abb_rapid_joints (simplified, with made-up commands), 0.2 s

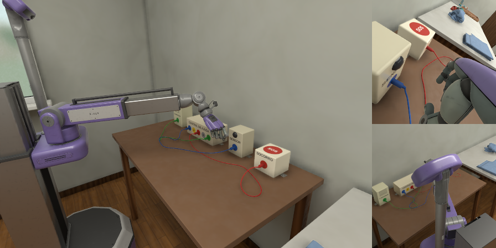R joints 23 94 244 -30 -70 69, 774 -387 111, 16 2 -99, 10 -99 0, 22, tips 17 19 107, 16 77 106, 6 36 85, -8 30 74, -18 32 65. Torso joints 543. Base. Camera 247 -1191 549, 37 86 -34, 91 -41 -5
MoveAbsJ [22.8,93.6,244.0,-29.9,-69.6,69.0], v10, fine, tool0;
g_MoveTo 22.5;
Set_thumb [16.7,18.8,106.8];
Set_index [16.4,77.0,105.5];
Set_middle [6.1,35.6,84.6];
Set_ring [-8.4,30.4,74.3];
Set_little [-17.6,31.6,64.8];
Set_torso [542.9];
Set_base [0.0,0.0,0.0];

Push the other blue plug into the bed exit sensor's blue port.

MoveAbsJ [23.7,94.8,216.3,-29.4,-70.4,67.5], v600, fine, tool0;
g_MoveTo 27.2;
Set_thumb [16.0,15.1,106.6];
Set_index [16.1,79.6,106.0];
Set_middle [6.1,36.3,87.1];
Set_ring [-8.5,31.1,76.7];
Set_little [-17.6,32.7,68.4];
